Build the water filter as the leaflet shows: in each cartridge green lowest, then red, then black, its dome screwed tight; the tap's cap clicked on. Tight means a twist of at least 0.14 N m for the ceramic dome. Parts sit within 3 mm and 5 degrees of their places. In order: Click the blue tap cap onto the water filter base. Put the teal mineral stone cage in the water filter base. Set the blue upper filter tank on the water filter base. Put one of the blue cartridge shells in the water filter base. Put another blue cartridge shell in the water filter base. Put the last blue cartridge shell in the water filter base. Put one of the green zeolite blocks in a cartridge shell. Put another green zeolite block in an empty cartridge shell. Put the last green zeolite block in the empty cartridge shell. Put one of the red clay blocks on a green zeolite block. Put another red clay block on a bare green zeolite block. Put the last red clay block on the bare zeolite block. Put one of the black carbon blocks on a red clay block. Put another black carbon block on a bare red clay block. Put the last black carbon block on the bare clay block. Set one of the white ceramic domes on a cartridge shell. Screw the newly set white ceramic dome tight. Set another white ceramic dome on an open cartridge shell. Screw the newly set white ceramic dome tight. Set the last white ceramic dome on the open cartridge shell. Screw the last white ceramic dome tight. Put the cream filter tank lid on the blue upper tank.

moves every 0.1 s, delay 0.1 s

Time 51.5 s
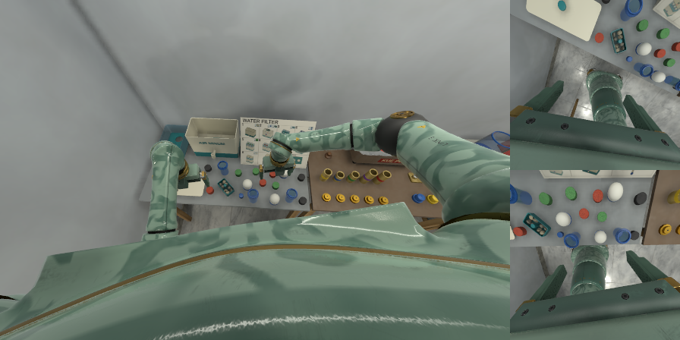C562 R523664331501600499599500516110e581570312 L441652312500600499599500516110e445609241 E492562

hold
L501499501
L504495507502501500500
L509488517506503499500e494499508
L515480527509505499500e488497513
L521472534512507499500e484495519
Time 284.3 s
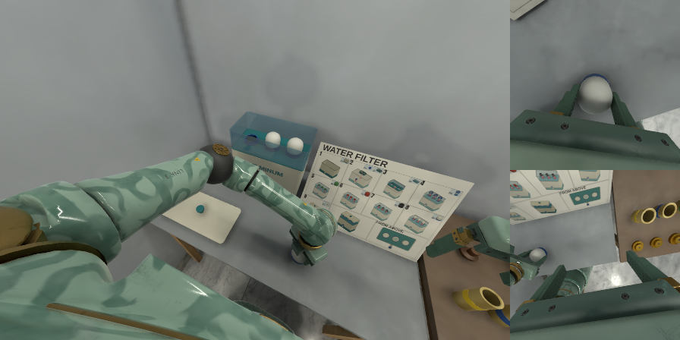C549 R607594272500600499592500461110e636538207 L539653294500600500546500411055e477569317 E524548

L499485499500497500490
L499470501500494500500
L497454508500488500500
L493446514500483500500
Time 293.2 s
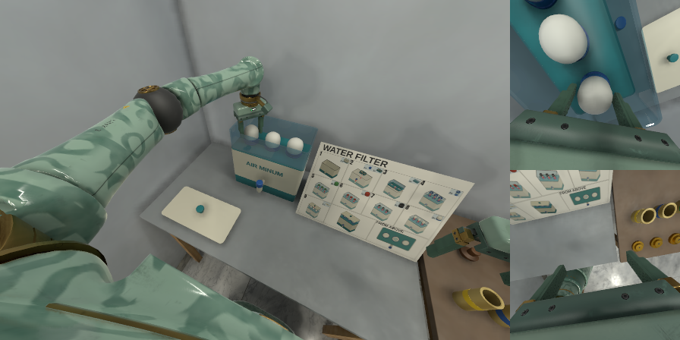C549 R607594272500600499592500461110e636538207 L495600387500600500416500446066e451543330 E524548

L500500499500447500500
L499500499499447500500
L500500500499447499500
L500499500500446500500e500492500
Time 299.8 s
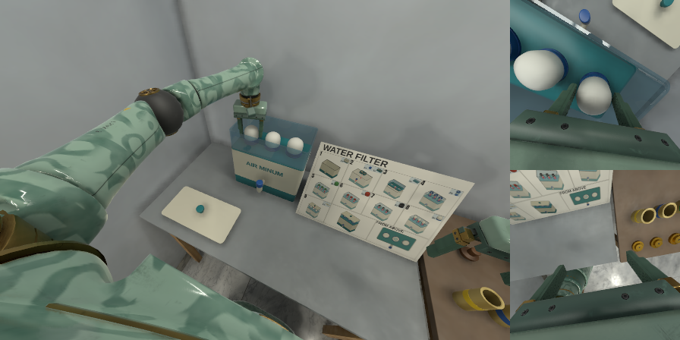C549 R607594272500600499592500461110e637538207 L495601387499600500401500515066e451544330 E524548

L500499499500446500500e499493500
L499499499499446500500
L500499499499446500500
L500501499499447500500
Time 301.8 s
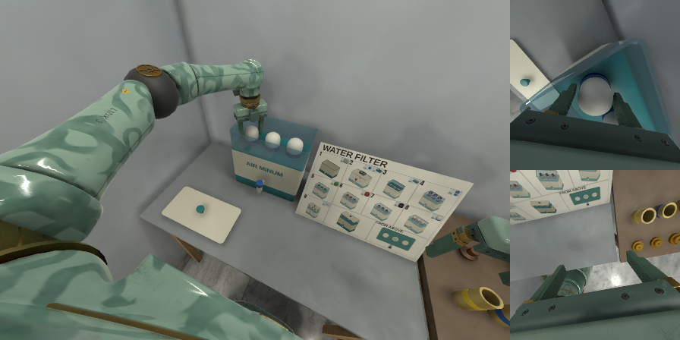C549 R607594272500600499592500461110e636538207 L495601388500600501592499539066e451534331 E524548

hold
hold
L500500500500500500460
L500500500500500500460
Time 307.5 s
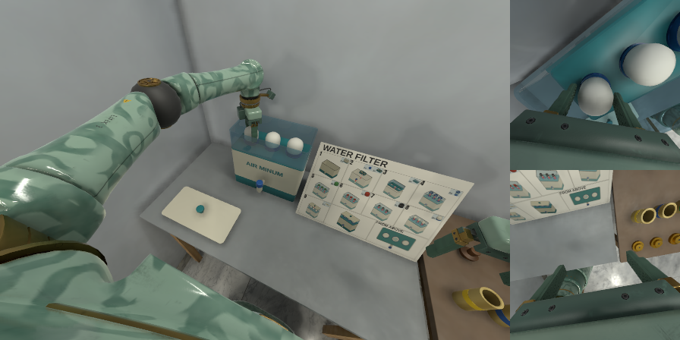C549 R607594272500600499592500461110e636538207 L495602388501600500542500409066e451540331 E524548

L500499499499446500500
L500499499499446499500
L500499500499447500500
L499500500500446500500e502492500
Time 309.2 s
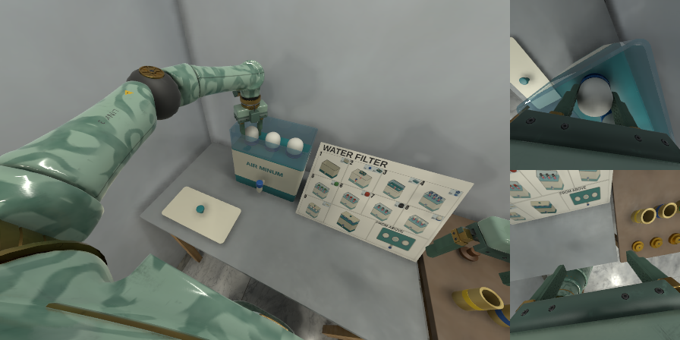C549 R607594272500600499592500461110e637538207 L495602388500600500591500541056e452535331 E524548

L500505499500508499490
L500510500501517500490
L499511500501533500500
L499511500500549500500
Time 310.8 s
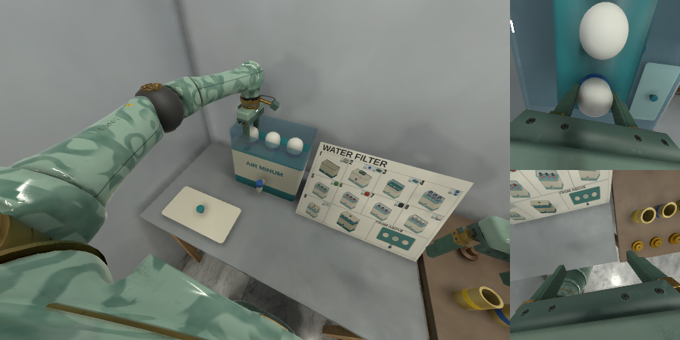C548 R607594273500600499592500461110e636538207 L496602388500600499442499418056e452542331 E524548

L498510502502558500500e498507500
L498510502502558500500e497506500
L498510502502558500500e497507501
L498510502501557500500
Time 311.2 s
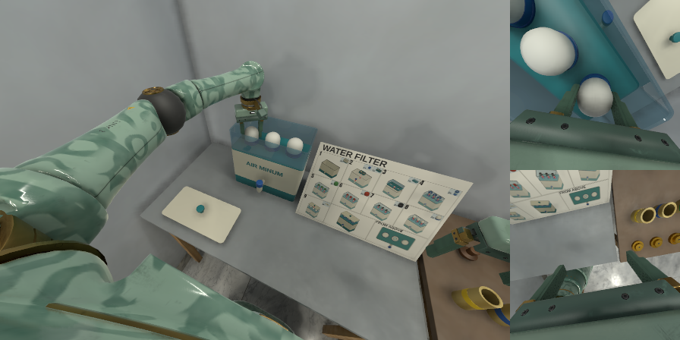C548 R607594273500600499592500461110e636538207 L496603388499600499401499487056e452544331 E524548

L498510502501557500500
L498510502501558500500
L498510502501558500500
L498510502500554500500
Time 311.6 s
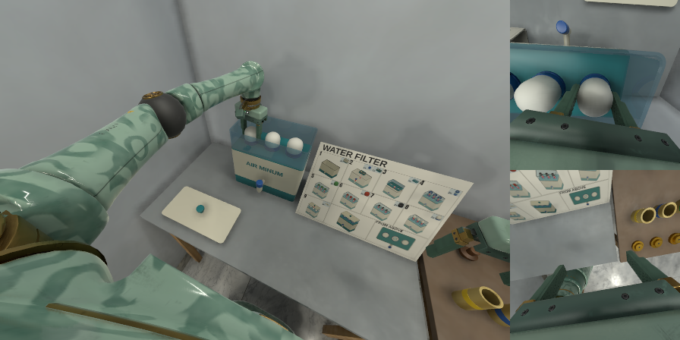C548 R607594273500600499592500461110e636538207 L496603388499600500417500555056e452546331 E524548

L498510501500535500500
hold
L498510500500503500500
hold
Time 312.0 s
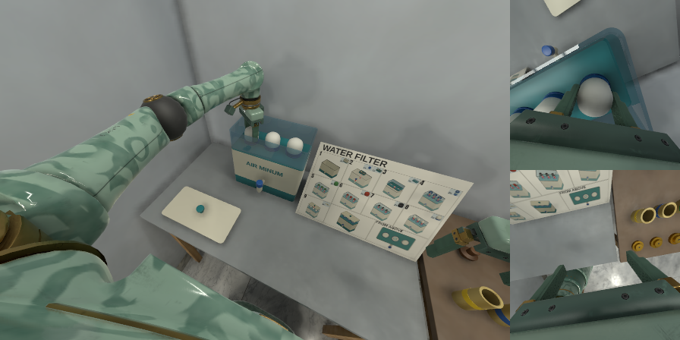C548 R607594273500600499592500461110e636538207 L496603388500600500455500589056e452547330 E524548

hold
L498505500500501500510
L498501500
L498500500
L500495500
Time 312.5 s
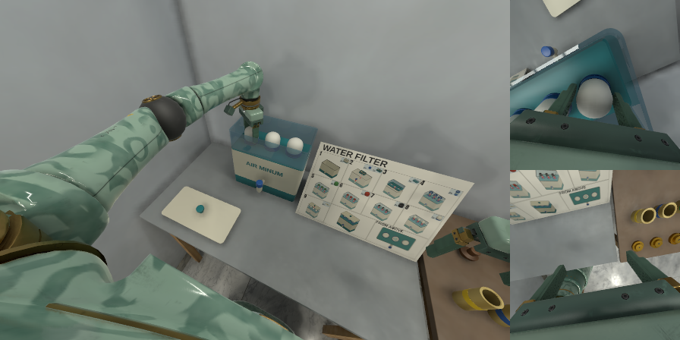C549 R607594272500600499592500461110e636538207 L495603387500600500455500589066e451548330 E524548

L500484499e500490502
L500471499e499482503
L498456499
L497446496
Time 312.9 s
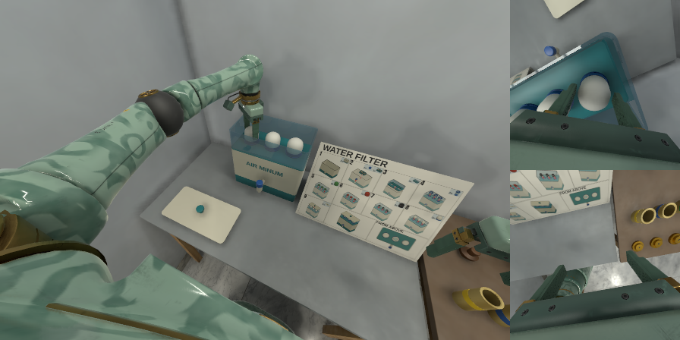C549 R607594272500600499592500461110e636538207 L495597388500600500455500589066e451544330 E524548

L492441490500499500500
L485444484500498501500
L474461473500496501500
L465482462499494500500e442488494
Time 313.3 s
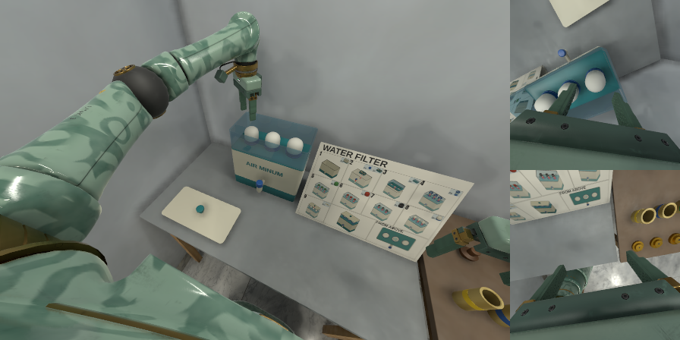C549 R607594272500600499592500461110e636538207 L492574384500600501454499589066e445533331 E524548

L460507458499492500500
L462525459498491500500
L466539462498491500500
L470546467498491500500
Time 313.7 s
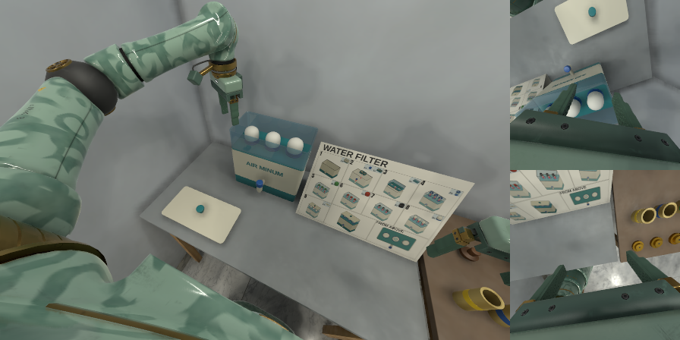C549 R607594272500600499592500461110e637538207 L478574368500600501445499584066e420532326 E524548

L473551470499490500500
L475553472499490500500
L476553473499490500500
L476552474499491500500
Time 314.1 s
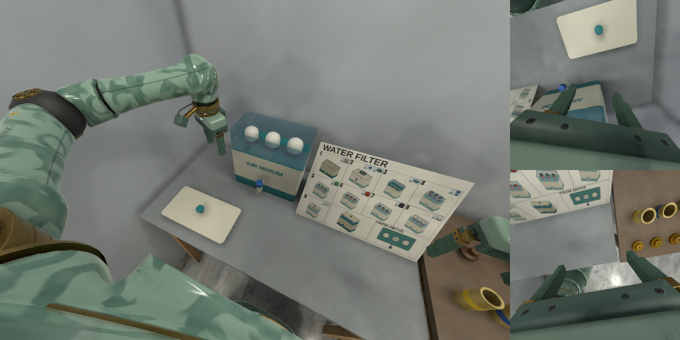C549 R607594272500600499592500461110e637538207 L467594355500600501434499575066e404542318 E524548

L476553474500491500500
L477553474500491500500
L477552474500491499500
L477551475500492499500
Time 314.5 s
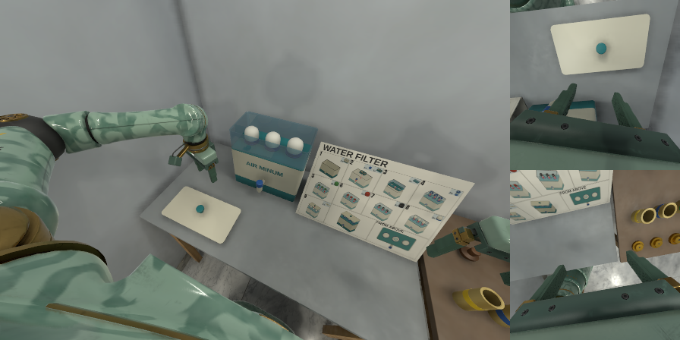C549 R607594272500600499592500461110e637538207 L457616344499600500425499566066e395548310 E524548

L478549476500493500500
L481545479500494500500
L486537484500495500500e496505494
L490528489500497500500
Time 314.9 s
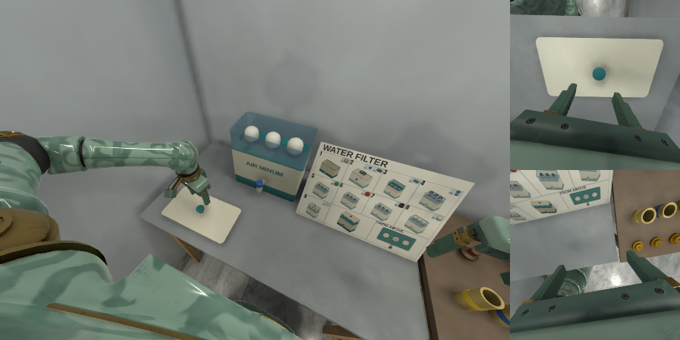C549 R607594272500600499592500461110e637538207 L448637334500600500418500558066e390553303 E524548

L495514495
hold
L500499500
hold
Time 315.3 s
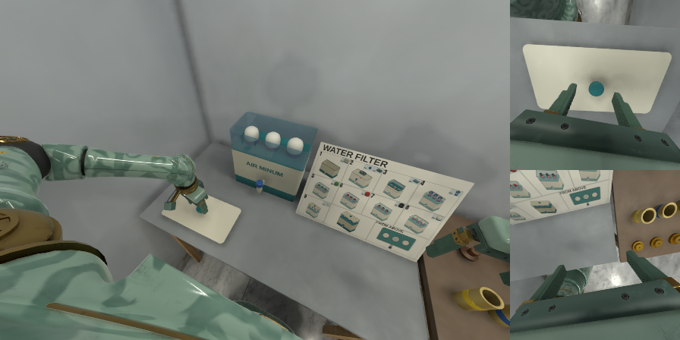C549 R607594272500600499592500461110e637538207 L446644331500600500417500555066e389554303 E524548

L500501500500500500482
L500509503
L500518505
L500521504
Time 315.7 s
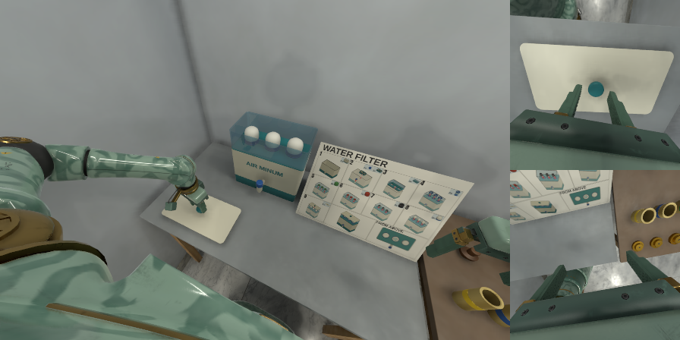C549 R607594272500600499592500461110e637538207 L446647332500600500417500555048e390555303 E524548

L500519501
L499511500
hold
hold
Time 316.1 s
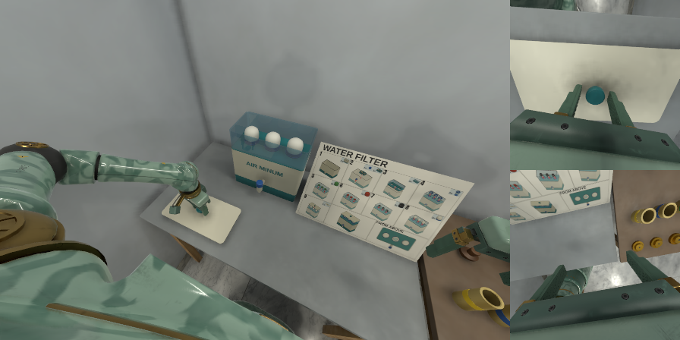C549 R607594272500600499592500461110e637538207 L446653333500600500417500555048e392559304 E524548

hold
L500500500500500500460
L500500500500500500460
L500499499500500500460
L500499499500500500490
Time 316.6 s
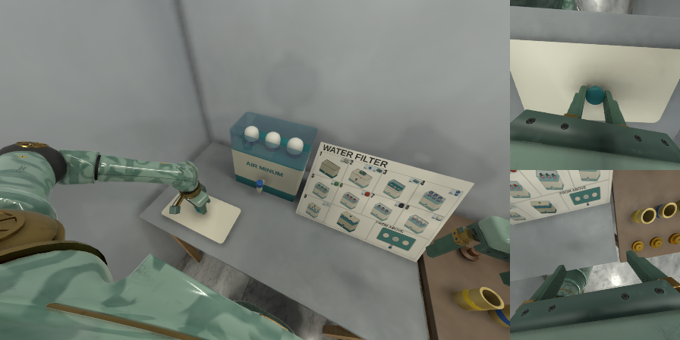C549 R607594272500600499592500461110e637538207 L446653333500600500417500555031e392559304 E524548

L500497500500499500490
L500485500500496500490
L501470500500492500500
L506454498500485500500
L511444496500477500500
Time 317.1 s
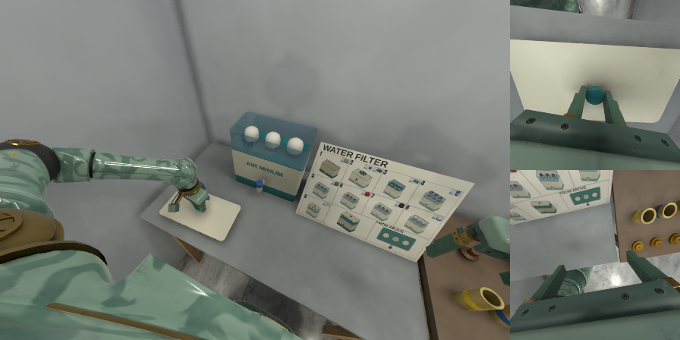C549 R607594272500600499592500461110e637538207 L446648333500600500414500550031e390556303 E524548

L518441494499471500500
L524440493499468500500
L528442491499466500500
L531443490499464500500
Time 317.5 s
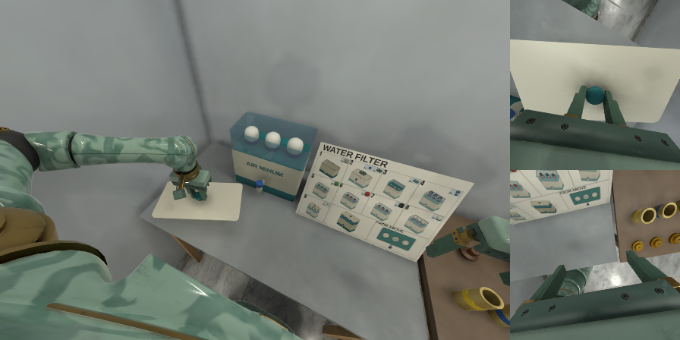C549 R607594272500600499592500461110e637538207 L453624331500600500401500514031e389549304 E524548

L533445490500463499500
L533447490500463499500e523482522
L532448490499463500500e524477523
L532449490499463500500e528473523
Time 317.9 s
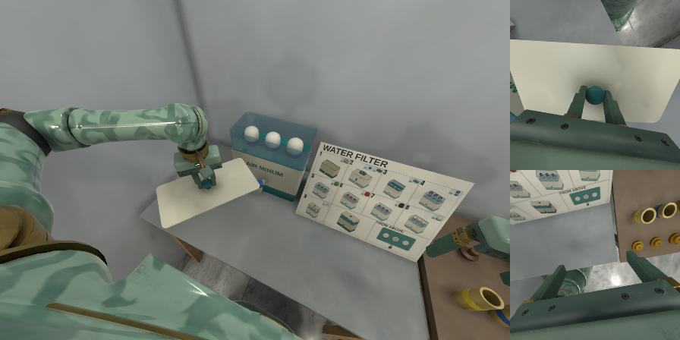C549 R607594272500600499592500461110e637538207 L465602328500600501408501462031e395543311 E524548

L532450491499463500500
L533451494499463500500
L535453501499463500500
L537456509500463500500
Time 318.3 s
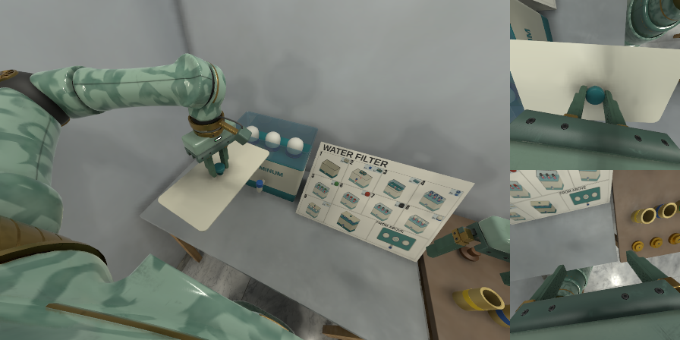C549 R607594272500600499592500461110e637538207 L479581325500600500440500420031e407531320 E524548

L538464522500463499500
L538473533500464499500
L535484543500463499500
L532493550501463500500
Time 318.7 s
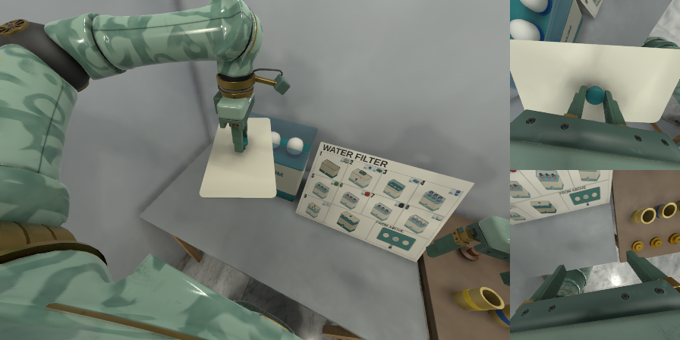C549 R607594272500600499592500461110e636538207 L494566334500600499490499401031e423517325 E524548

L529499556501463500500
L527503558501464499500
L527507559501465499500
L527510557501468500500
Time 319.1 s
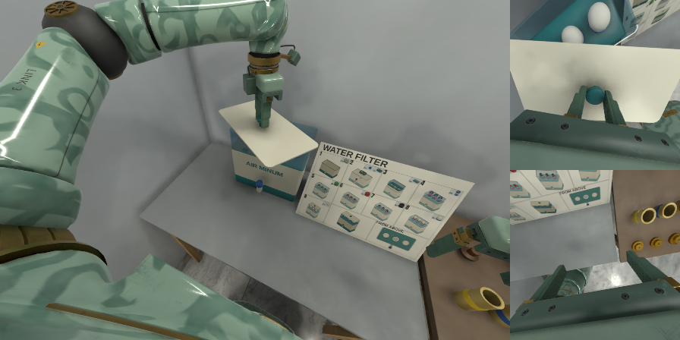C549 R607594272500600499592500461110e636538207 L506565356499600499542499409031e440514327 E524548

L523514550501473500500
L519516542502478500500
L513520531502482500500
L507524518501487500500
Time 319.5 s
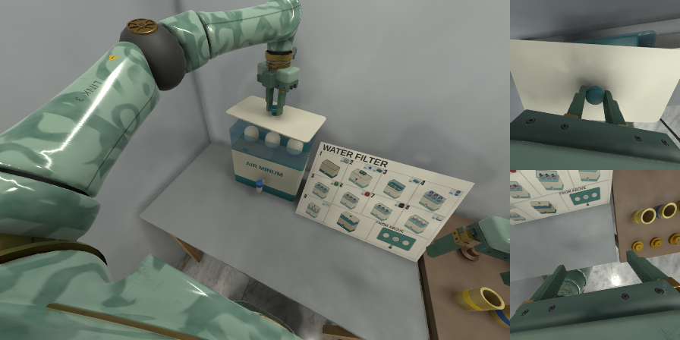C549 R607594272500600499592500461110e636538207 L516569377500600499575500434031e464520327 E524548

L502522508501492500500
L499513503
hold
hold
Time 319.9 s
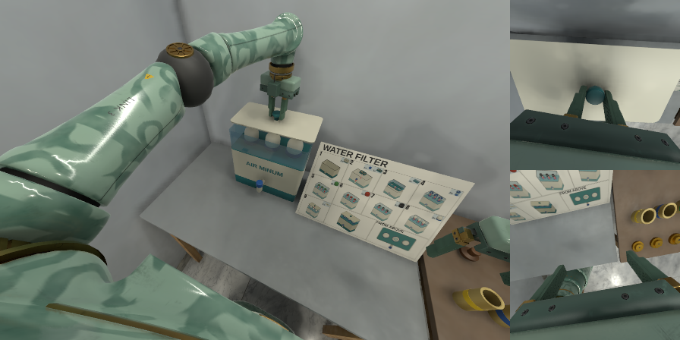C549 R607594272500600499592500461110e636538206 L518577382500600500583500444031e472526326 E524548

hold
L495504493
L491509488500499500500
L491510490
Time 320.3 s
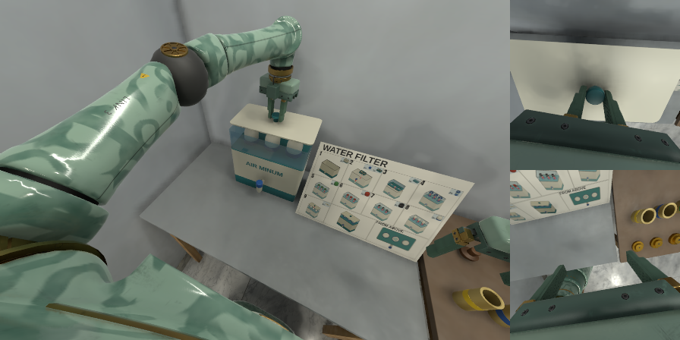C549 R607594272500600499592500461110e636538207 L516579380499600501583501444031e469525327 E524548

L496509495
L500509498
L501507499
L500504500
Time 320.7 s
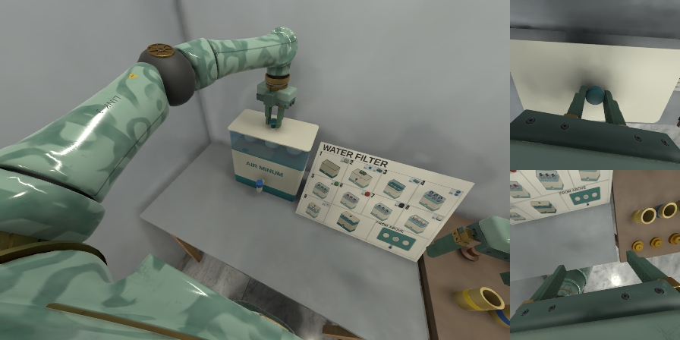C549 R607594272500600499592500461110e636538207 L515583378499600500583501445031e463526328 E524548

L499501500
hold
hold
L499500499
L499502499
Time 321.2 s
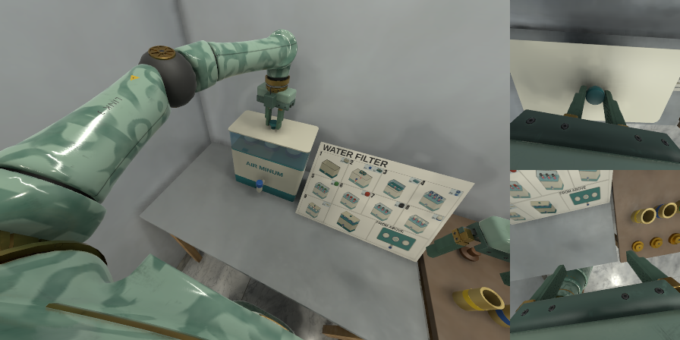C549 R607594272500600499592500461110e636538207 L515584378500600500583500445031e463527328 E524548

hold
hold
L500499500
hold
hold
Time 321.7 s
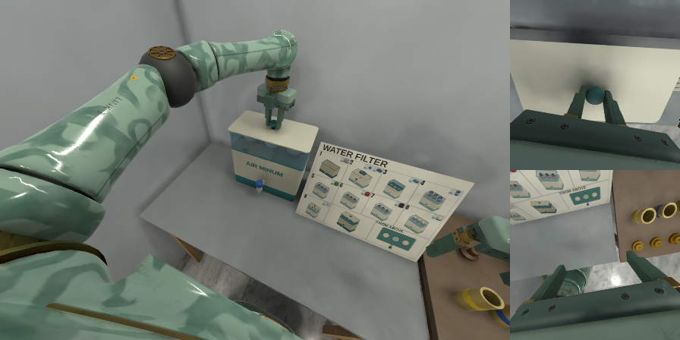C549 R607594272500600499592500461110e636538207 L515584378500600500583500445031e463527329 E524548

L499499499
L499500499500500500525
hold
hold
hold
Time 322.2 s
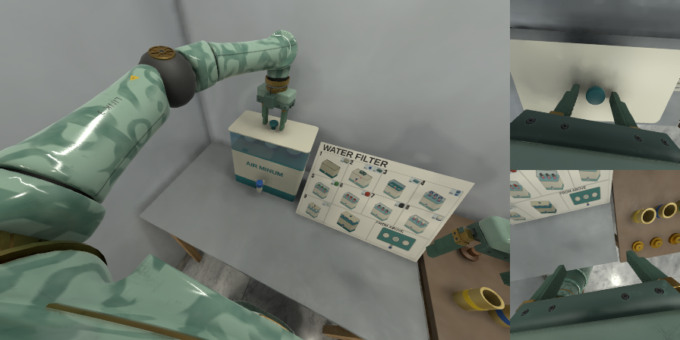C549 R607594272500600499592500461110e636538207 L515584378499600500583501445056e463527329 E524548

L500499499
L499491499
L499479499
L495469491
L491466480
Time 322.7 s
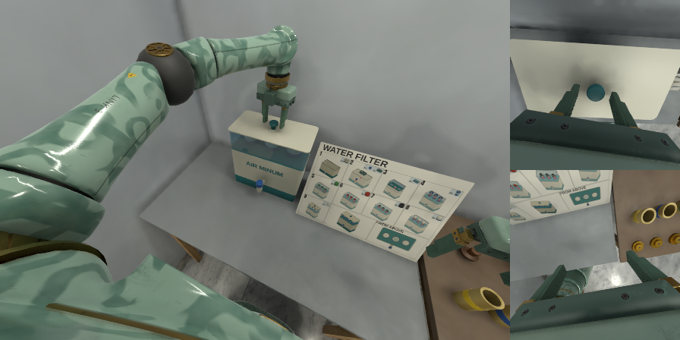C549 R607594272500600499592500461110e636538206 L515581378500600500583500445056e463525328 E524548

L484471468
L480482458
L478491454
L478494454
